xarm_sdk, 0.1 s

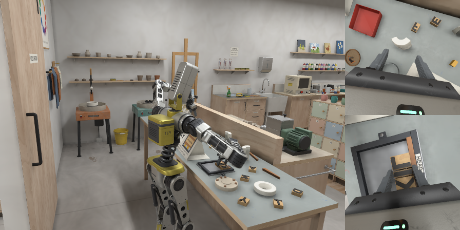R 324 -186 40, 11 46 -88, 97 -23 0, 49. L 532 415 255, 48 19 -86, -5 -97 -25, 70. Base. Camera -835 -1272 745, 54 81 -23, 83 -55 2
right.set_servo_cartesian([324.0, -185.5, 40.0, -180.0, -28.4, 76.9])
right.set_gripper_position(382)
left.set_servo_cartesian([532.2, 415.2, 254.7, -163.8, -26.9, -10.7])
left.set_gripper_position(544)
base.move(0.0, 0.0, 0.0)

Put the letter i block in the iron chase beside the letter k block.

right.set_servo_cartesian([324.0, -185.8, 40.0, -179.4, -28.4, 76.6])
right.set_gripper_position(498)
left.set_servo_cartesian([532.3, 415.2, 254.4, -163.8, -26.8, -10.7])
